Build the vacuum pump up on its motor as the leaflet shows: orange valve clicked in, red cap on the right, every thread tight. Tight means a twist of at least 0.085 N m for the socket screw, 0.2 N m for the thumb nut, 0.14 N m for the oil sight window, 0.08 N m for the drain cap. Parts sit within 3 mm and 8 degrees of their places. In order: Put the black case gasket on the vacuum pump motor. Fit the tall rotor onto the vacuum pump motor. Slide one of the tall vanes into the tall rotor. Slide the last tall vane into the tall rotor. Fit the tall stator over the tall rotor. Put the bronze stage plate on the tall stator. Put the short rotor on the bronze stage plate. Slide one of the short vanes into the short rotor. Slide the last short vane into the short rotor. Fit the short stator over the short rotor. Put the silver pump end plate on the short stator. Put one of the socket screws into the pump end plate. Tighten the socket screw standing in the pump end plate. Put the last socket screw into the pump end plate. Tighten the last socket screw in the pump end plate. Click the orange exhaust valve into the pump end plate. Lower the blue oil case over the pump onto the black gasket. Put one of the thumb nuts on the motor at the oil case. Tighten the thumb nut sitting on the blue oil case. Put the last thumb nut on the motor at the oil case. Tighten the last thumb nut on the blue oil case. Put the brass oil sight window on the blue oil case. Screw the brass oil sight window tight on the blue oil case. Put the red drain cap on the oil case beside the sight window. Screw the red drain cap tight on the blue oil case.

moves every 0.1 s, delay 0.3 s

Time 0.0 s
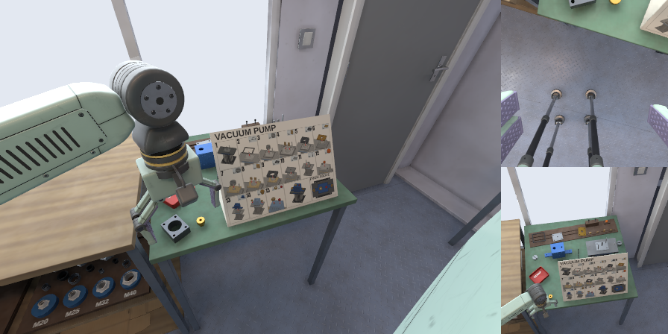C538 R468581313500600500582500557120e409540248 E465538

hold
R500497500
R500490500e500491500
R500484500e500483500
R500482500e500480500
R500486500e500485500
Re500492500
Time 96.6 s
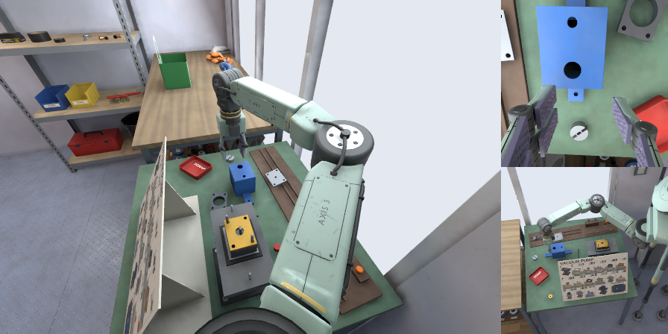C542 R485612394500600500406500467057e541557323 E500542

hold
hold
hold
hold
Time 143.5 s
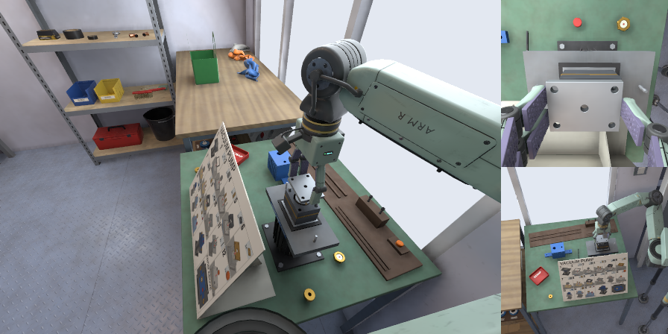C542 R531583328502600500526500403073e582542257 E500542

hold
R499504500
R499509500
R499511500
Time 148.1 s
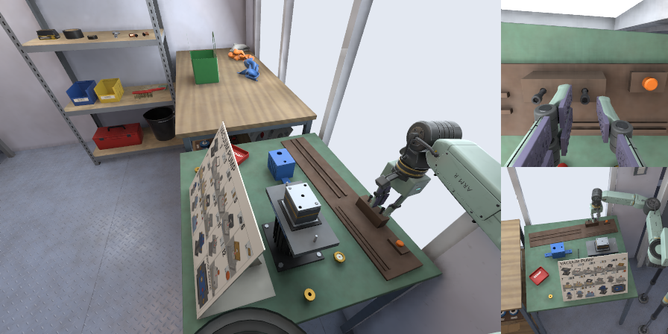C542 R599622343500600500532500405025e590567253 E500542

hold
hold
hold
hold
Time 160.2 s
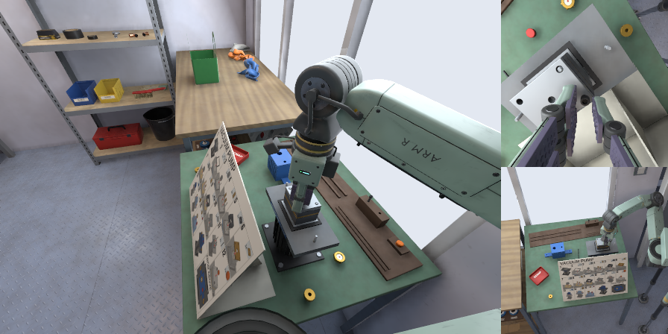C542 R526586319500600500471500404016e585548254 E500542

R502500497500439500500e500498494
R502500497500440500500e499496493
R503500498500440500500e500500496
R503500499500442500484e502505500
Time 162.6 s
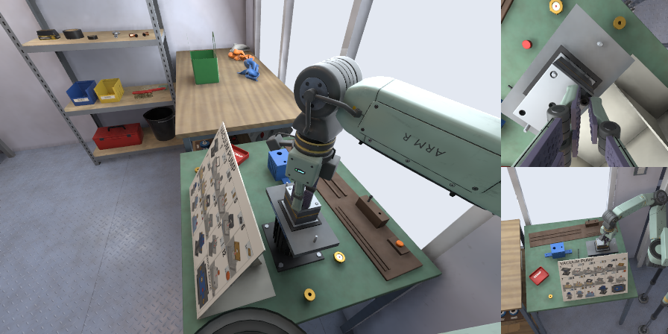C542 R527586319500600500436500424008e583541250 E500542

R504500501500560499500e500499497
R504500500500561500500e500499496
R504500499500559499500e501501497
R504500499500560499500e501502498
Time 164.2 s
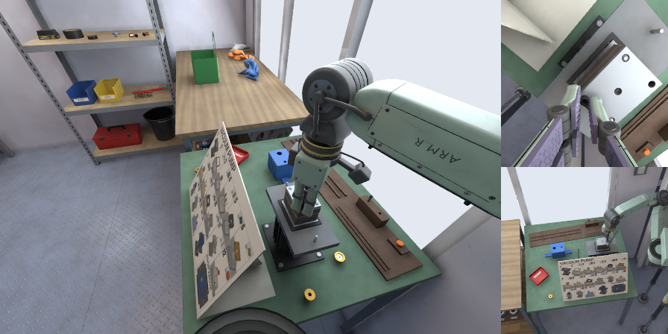C542 R529586318500600500554500584009e583540246 E500542

hold
R501500501499475500500
R501500502499451500500
R500501503500439501500e508523515
R500501503500440500500e503509508
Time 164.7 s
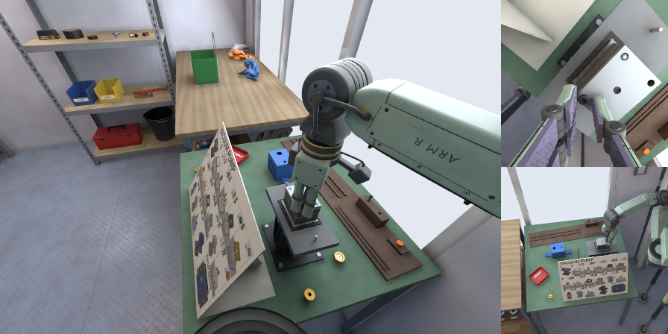C542 R529586318500600500554500584016e583540246 E500542

R499500503500440500500e500500504
R498500503500439500500e500501505
R498500503500438500500e499500505
R497500502500440500500e499499504
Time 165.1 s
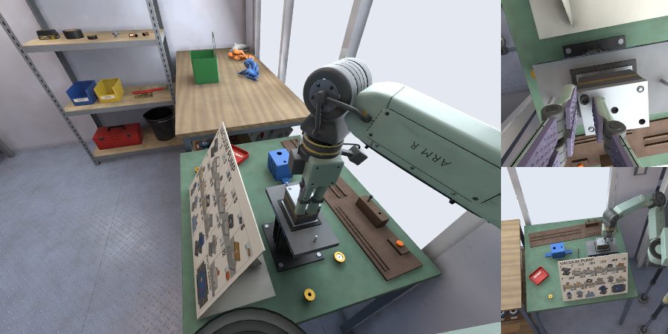C542 R529587319500600500481500598016e585548251 E500542

R497500501500439500500e500502505
R497500501500439500500e500501504
R497500500500439500500e499498501
R497500499500438500500e499497500
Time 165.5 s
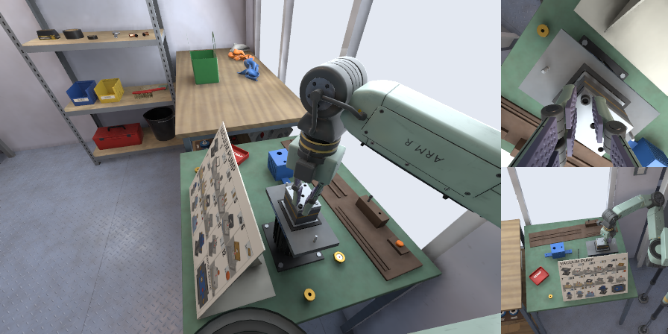C542 R529586320500600500413500549016e585548253 E500542

R497499499500438500500e501502502
R497500499500439500500e501502501
R497500497500439500500e500500498
R498500496500439500500e500499496
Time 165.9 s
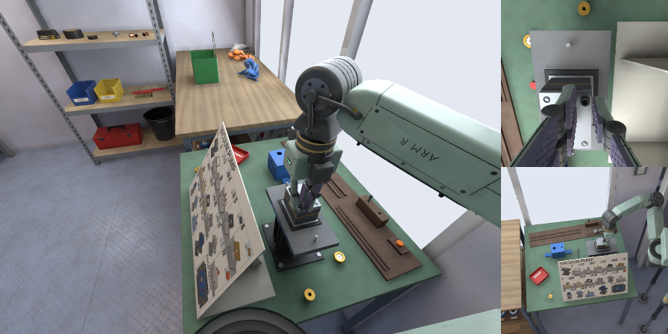C542 R527586320501600500407501464016e585547254 E500542

R499500497500439500500e500499496
R500500497499440500500e501503500
R501500497499440500500e501502498
R501500497500439501500e501501495
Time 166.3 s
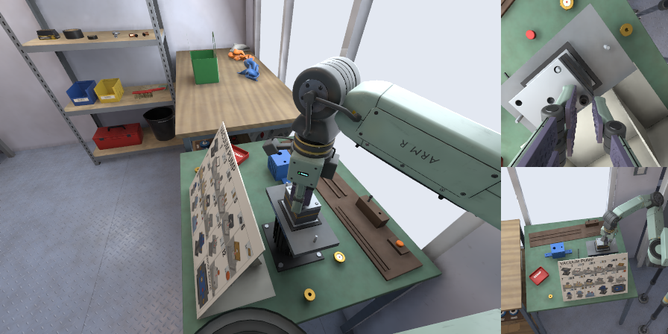C542 R526586319501600501468501405016e585548254 E500542

R502500497500439500500e500497493
R502500498500439500500e499496494
R503500498500439500500e500502498
R503500499500444500484e501503499
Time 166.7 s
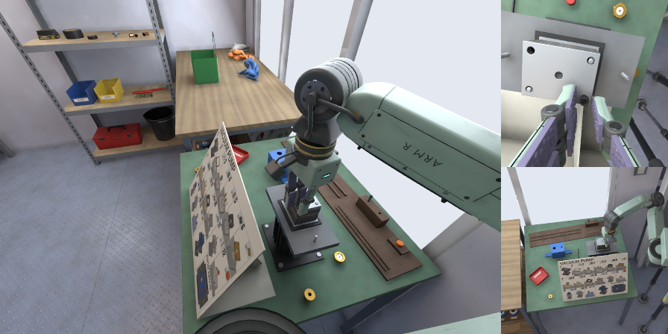C542 R526586318500600500551500414016e586548253 E500542

R502500500500463500500
R501500500500485500500e499499500
hold
hold
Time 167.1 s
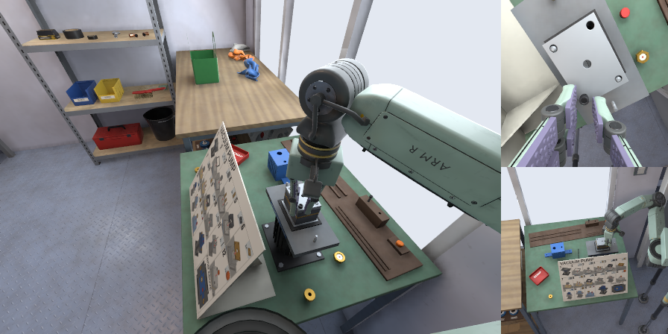C542 R527586317499600500598501482015e586549251 E500542

hold
R500500500500504500500
R499500500500525500500
R498500500500547500500
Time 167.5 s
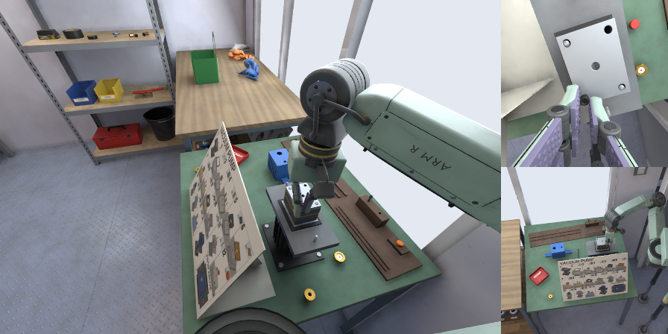C542 R528586317499600500600501496008e586549251 E500542

R497500501500559500500e491476490
R498500502500561500500e496490499
R498500502500562500500e500501505
R499500503500561500500e501503506
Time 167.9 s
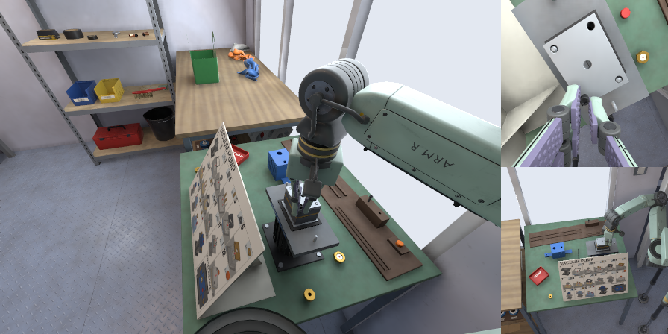C542 R527586317499600501593501464008e584543248 E500542

R500500503500561500500e500501505
R500500503500562500500e498496502
R501500503500561500500e498497501
R502500503500561500500e500501503
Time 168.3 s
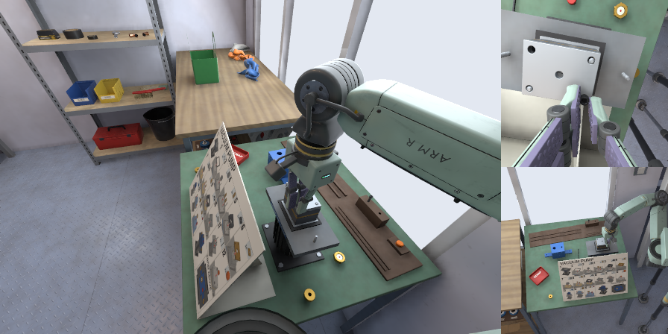C542 R526586318500600501532501405008e583541249 E500542

R502501502500562500500e502505504
R503501502500561500500e500500501
R503501501500562500500e499499499
R504501501500560500500e499500499
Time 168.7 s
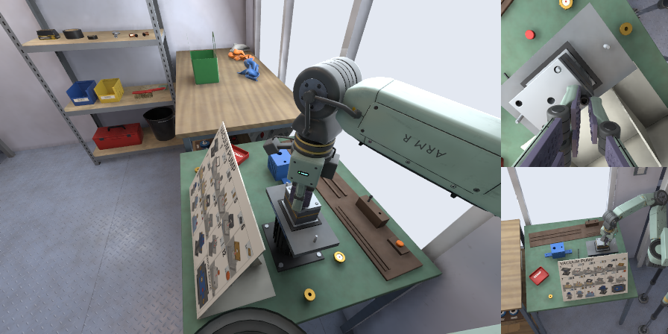C542 R526586319500600500448500415008e583541250 E500542

R504501500500561500500e500501499
R504501499500560499500e499497497
R504501498500561499500e499498496
R503501498500561500500e500501497
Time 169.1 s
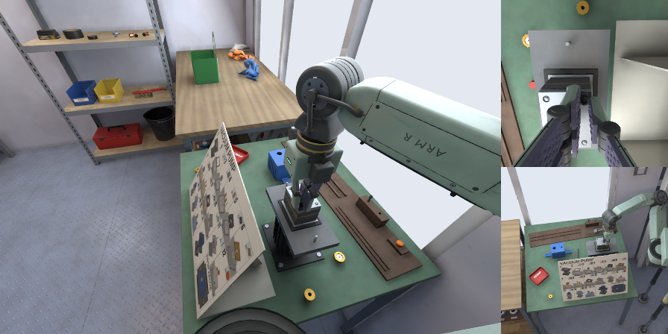C542 R527586320500600500401500486008e583541250 E500542

R503501497499562500500e501502497
R502501497499560500500e501502498
R502501496499561500500e499498495
R501501496500561500500e499498495
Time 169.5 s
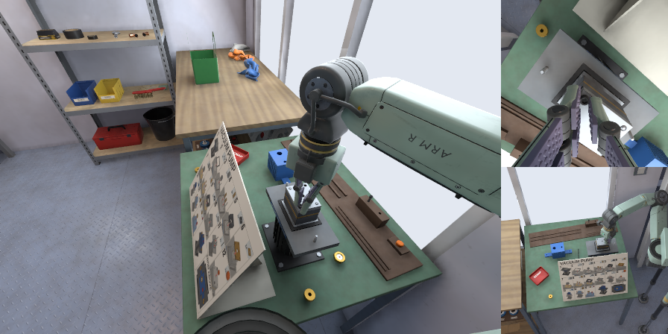C542 R529586320500600500426500567008e583541249 E500542

R500501496500560500500e499499497
R499501497499556500500e500499498
R500501498499536500500e500499499
R500501499499514500510
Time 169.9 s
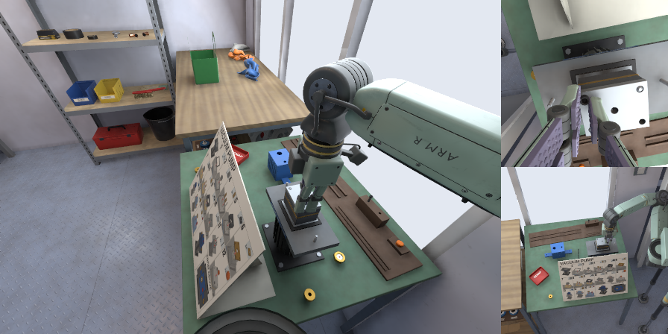C542 R529586318500600500504500600008e583541247 E500542

R500501499500503500508
R500501500500500500500
hold
hold
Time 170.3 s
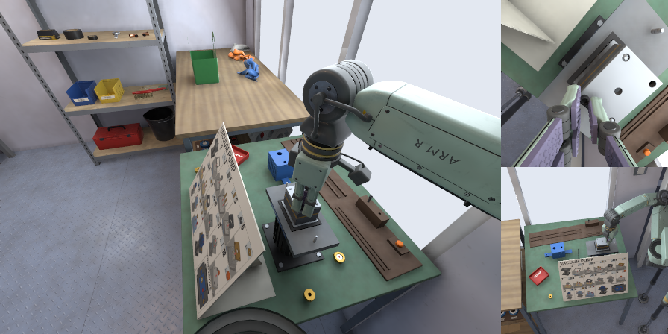C542 R529587318500600500554500584008e583540246 E500542

R500500500
hold
hold
R501500501500476500500
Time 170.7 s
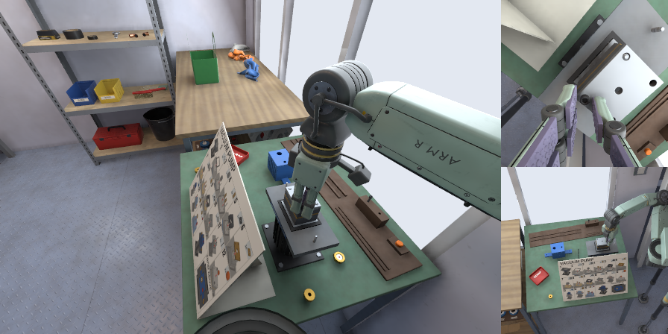C542 R529587317500600500555500584016e583540246 E500542

R501500503500451500500
R501500504500440500500e507522517
R500500504500440499500e502508510
R499500503500439499500e501504507
R498500503500439500500e500501505
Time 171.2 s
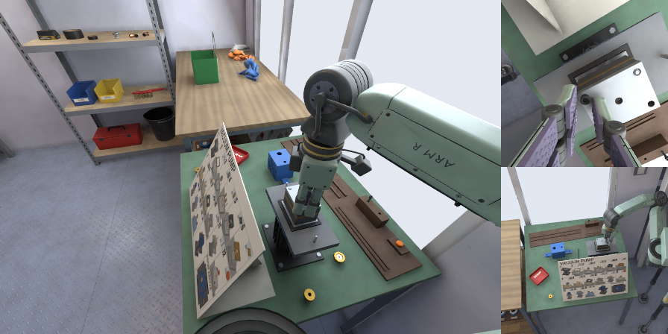C542 R529587318499600500514500599016e585546249 E500542

R498500503500438500500e499497502
R498500502500438500500e498496502
R497500501500440500500e500502504
R497500501500439500500e500503505
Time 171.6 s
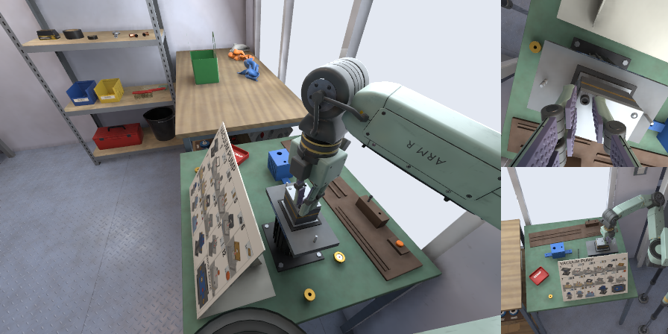C542 R529587319500600500433500574016e586548253 E500542

R497500501500438500500e500500502
R497500500500439500500e499496499
R496500498500440500500e500500501
R497500498500440500500e501502501
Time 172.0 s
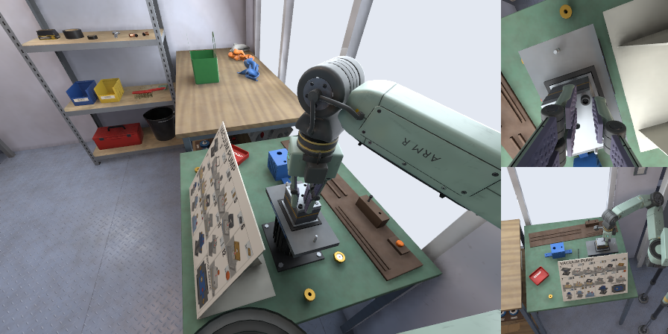C542 R528586320500600500400500496016e585548254 E500542

R498500498500439501500e501502499
R498500497500439501500e500499497
R499500496500440500500e501503499
R500500497500439500500e501503499
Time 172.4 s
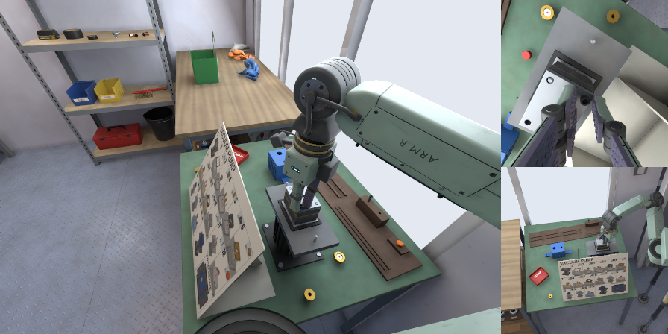C542 R527587320500600500439501421016e585548254 E500542

R501500497500440500500e500500497
R501499497500439500500e499495494
R502499497500439500500e499495494
R502500498500440500500e501502498
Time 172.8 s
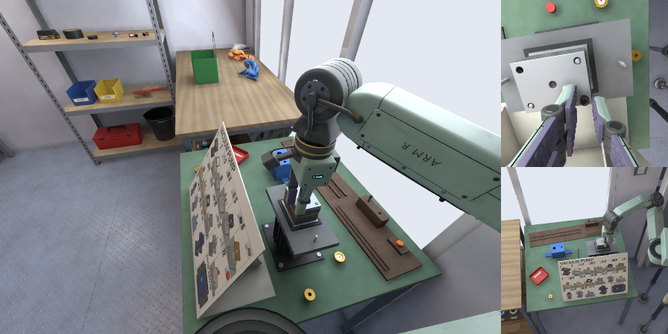C542 R526586318500600500521500402016e586549254 E500542

R503500498500439500500e501504499
R503500499500443500484e500500497
R502500499500463500500
R501500500500485500500e499498499
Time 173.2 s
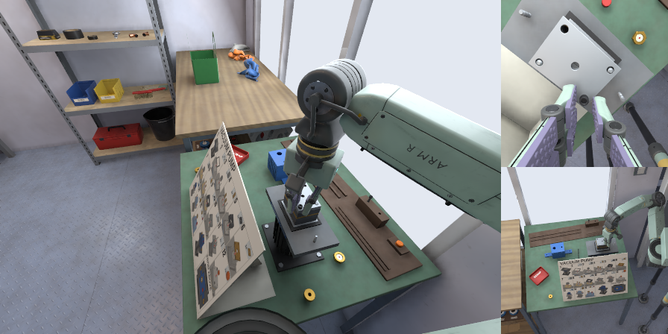C542 R527587317499600500588501453016e586548252 E500542

hold
hold
hold
hold
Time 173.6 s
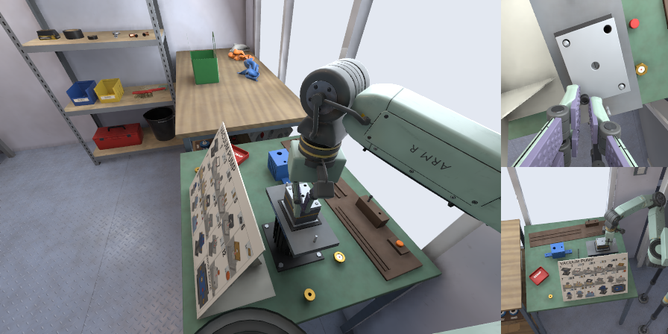C542 R528586317499600500600501495008e586549251 E500542

hold
R500501500500505500500
R499501501500525500500
R498501501500547499500
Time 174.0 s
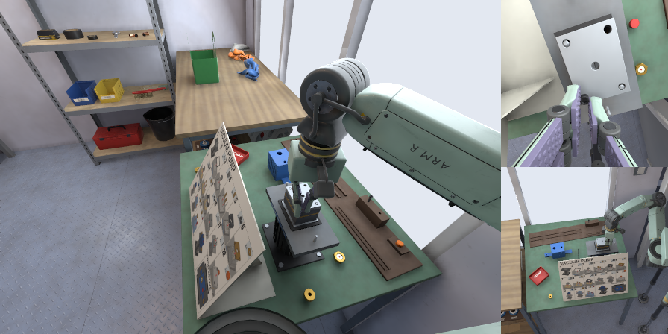C542 R528586317499600500600501495007e586548251 E500542

R498501502500559499500e491477490
R498501502500561500500e496491498
R499501503500561500500e500501504
R499501503500561500500e501503506
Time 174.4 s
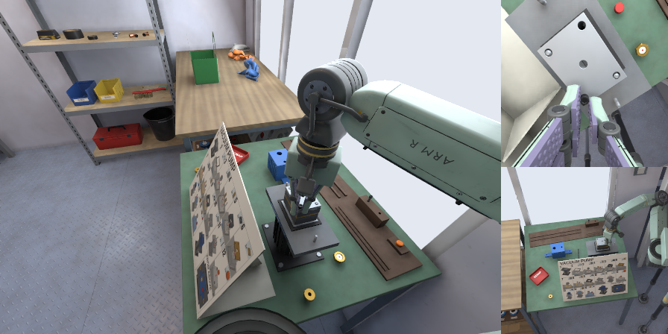C542 R527586317500600500588500453007e584543249 E500542

R500501504500561500500e501503505
R500501504500562500500e501502504
R501501504500562500500e500499502
R502501503500560500500e500500501
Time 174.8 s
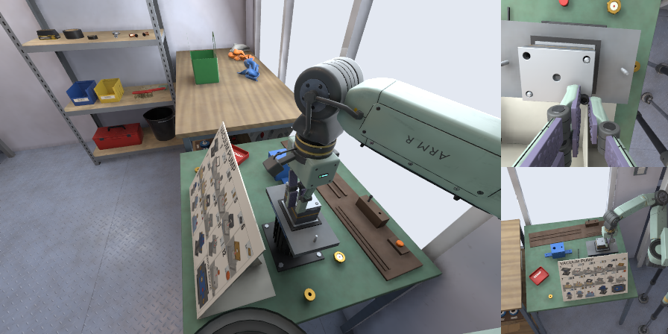C542 R526586318500600500521500402007e583541249 E500542

R503501503500561499500e501502501
R503501502500561499500e499498499
R504501502500561499500e499497498
R504501501500561499500e501500498
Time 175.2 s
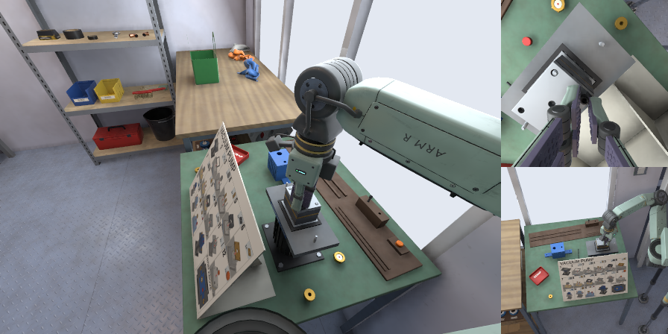C542 R526586320499600500438500421007e583541250 E500542

R504501500500561499500e502503499
R504501500500560499500e502503499
R504501499500561499500e500499496
R503501498500560500500e499498495
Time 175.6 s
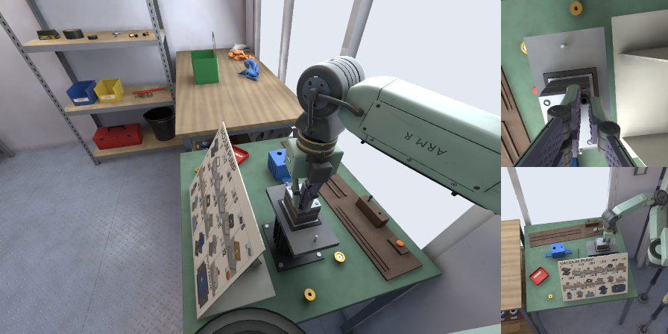C542 R528586320500600500400500497007e583540250 E500542

R503501498500562500500e500501497
R502501497500561499500e501502498
R502501497500560499500e501502498
R501501497500560500500e499497495
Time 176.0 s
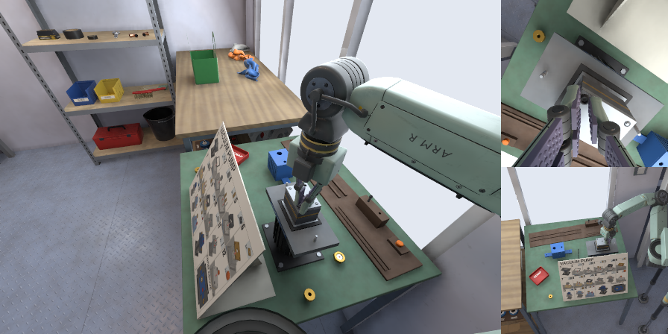C542 R529586320500600500434500575007e583541249 E500542

R500501497500561500500e498496495
R500501497500556500500e498497497
R500501498500535500500
R500501499500514500510
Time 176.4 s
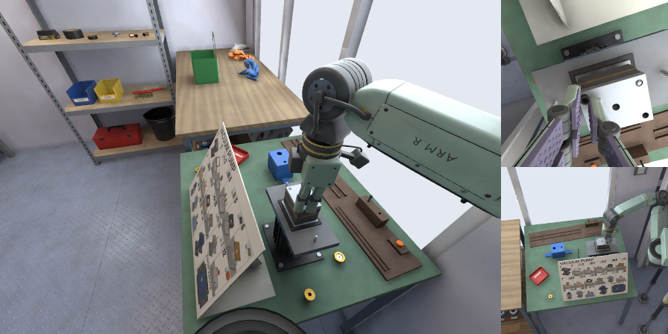C542 R529586318500600500516500599007e583541247 E500542

R500501500499503500508
hold
hold
R500500500
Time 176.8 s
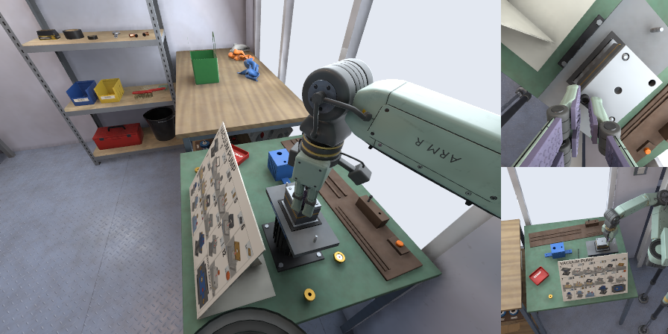C542 R529586318500600500555500583011e582539246 E500542

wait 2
R501500501501476500500e507518510
R501500503501451500500
R500501504500440501500e508522515
R500500504500440500500e502507508
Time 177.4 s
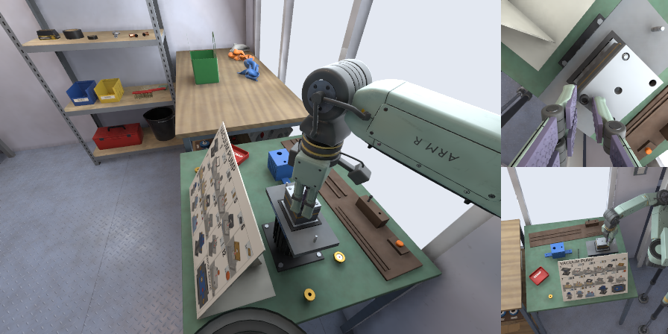C542 R529587318500600499555501583015e582539246 E500542

R499500503500439500500e501504506
R498500503500439500500e500503507
R498500503500440500500e499499504
R498500502500438500500e499496501
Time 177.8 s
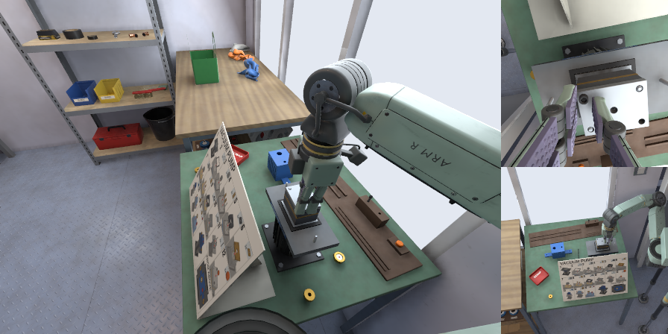C542 R529587319500600500482500598015e585548251 E500542

R497500501500438500500e500500503
R497500501500439500500e500500503
R497500500500439500500e500500502
R497500499500438500500e501502502
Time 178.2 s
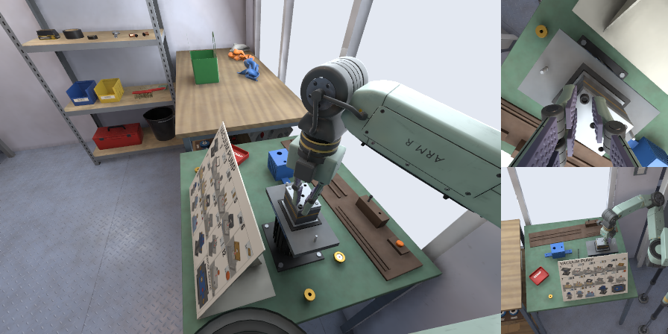C542 R529587320500600500413500550015e585548253 E500542

R496500498500439501500e501503502
R497500498500440501500e500500500
R498500498500440500500e500498498
R498500497500439500500e499496497
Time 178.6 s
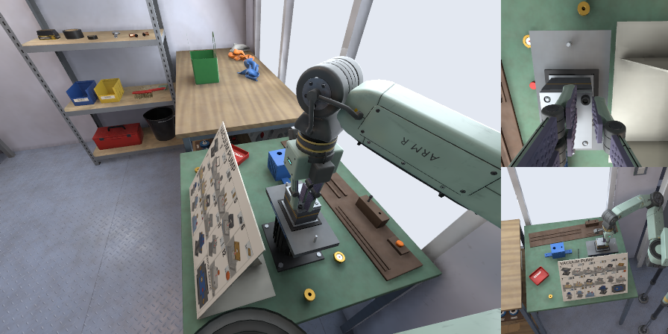C542 R527587320500600500406500465015e585548254 E500542

R499500497500439500500e500501499
R500499497500439500500e501502499
R501500497500440500500e501501497
R501500497500439500500e499496494
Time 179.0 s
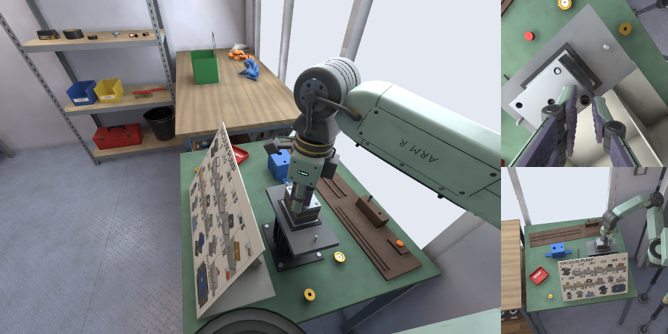C542 R526587319500600500466500406015e585548254 E500542

R502500497500438500500e500500495
R502500497500438500500e501502497
R503500498500439500500e501502497
R503500499500444500484e499497496
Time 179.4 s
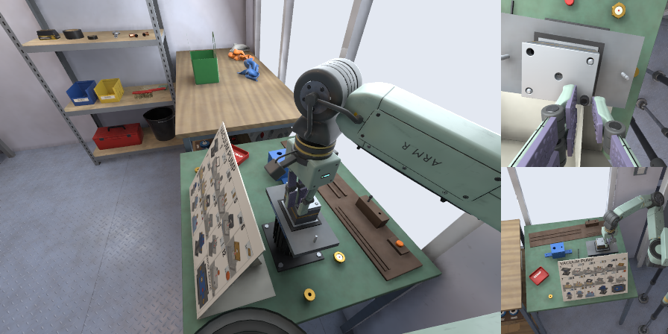C542 R526586318500600500550500413015e585548253 E500542

R502500500499463500500
R501500500500485500500e499498499
hold
hold
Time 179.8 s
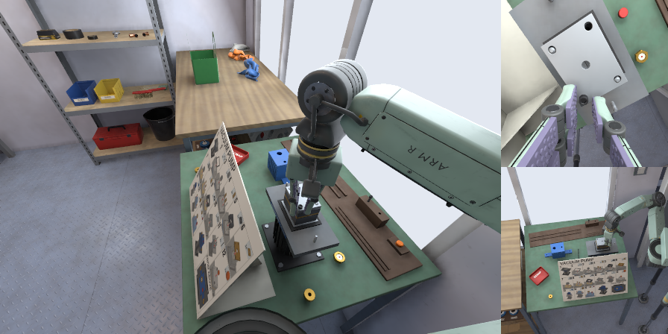C542 R527587317500600500598500481014e586548251 E500542

hold
hold
hold
R499500500500523500500
